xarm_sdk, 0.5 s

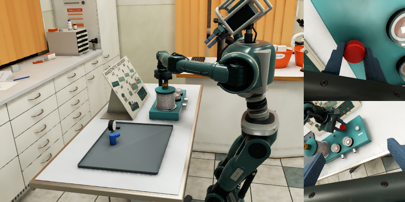R 286 -315 333, 67 32 -67, 4 -92 -39, 110. L 511 -113 82, 0 0 -100, -89 45 0, 34. Base. Camera -91 1487 659, 37 -86 -35, -93 -38 -4
right.set_servo_cartesian([286.2, -315.1, 332.8, -149.9, -38.8, -17.4])
right.set_gripper_position(850)
left.set_servo_cartesian([510.8, -113.1, 82.0, 179.9, 0.0, -116.8])
left.set_gripper_position(261)
base.move(0.0, 0.0, 0.0)

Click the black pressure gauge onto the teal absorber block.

right.set_servo_cartesian([286.6, -315.1, 332.7, -149.9, -38.7, -17.4])
left.set_servo_cartesian([511.5, -112.3, 82.1, 179.4, 0.0, -116.8])
left.set_gripper_position(338)
